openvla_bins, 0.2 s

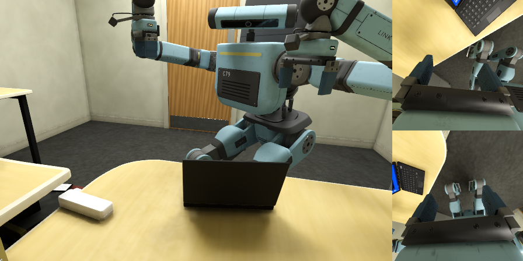R -176 -271 786, -3 94 33, -53 -29 80, 94. L 259 -108 541, -3 94 34, -54 -30 78, 94. Camera 387, 3 -94 -33

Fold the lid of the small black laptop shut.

128 128 128 128 128 128 255 126 133 122 130 118 127 255
